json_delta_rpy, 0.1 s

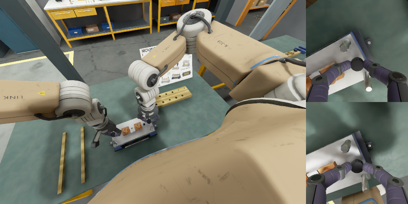R 291 -148 117, 0 0 -100, -58 -81 0, 17, tips 0 -17 145, 0 17 145. L 323 44 117, 1 0 -100, 58 81 0, 18, tips 0 18 146, 0 -17 146. Base. Head -32 55. Camera 78 -39 633, 48 -30 -82, -53 -85 0

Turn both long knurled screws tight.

{"right": {"position": {"x": -0.1, "y": -0.4, "z": 0.1}, "rotation": {"roll": 0.0, "pitch": 0.0, "yaw": -11.5}, "grip": 0.02, "index": {"index_x": 0.0, "index_y": 1.0, "index_z": 1.0}}, "left": {"rotation": {"roll": 0.3, "pitch": -0.3, "yaw": -11.6}, "grip": 0.03, "thumb": {"thumb_x": 0.0, "thumb_y": 0.1, "thumb_z": 1.1}, "index": {"index_x": 0.0, "index_y": -1.0, "index_z": 1.0}}}
